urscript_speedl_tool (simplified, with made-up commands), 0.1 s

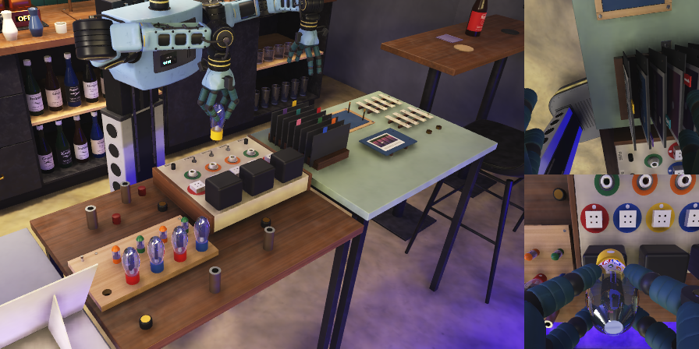R -82 622 1272, -1 100 -1, 77 1 64, 15, tips 20 -15 128, 19 17 130, -19 17 130, -19 -16 130. L 195 647 1766, 0 100 0, 54 0 -84, 112, tips 19 66 131, 19 -66 131, -19 -66 131, -19 66 131. Base. Camera 952, 4 54 84, 100 -7 0

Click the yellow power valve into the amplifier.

right: speedl(in_tool([0.061, 0.202, 0.181, 0.00, 0.00, 0.00]), a=5)
right: rq_move(255)
right: set_thumb([0.000, 0.000, 0.000])
right: set_index([0.000, 0.000, 0.000])
right: set_middle([0.000, 0.000, 0.000])
right: set_ring([0.000, 0.000, 0.000])
left: speedl(in_tool([0.000, 0.000, 0.000, 0.00, 0.00, 0.00]), a=5)
left: rq_move(0)
left: set_thumb([0.000, 0.000, 0.000])
left: set_index([0.000, 0.000, 0.000])
left: set_middle([0.000, 0.000, 0.000])
left: set_ring([0.000, 0.000, 0.000])
set_base([0.000, 0.000, 0.00])
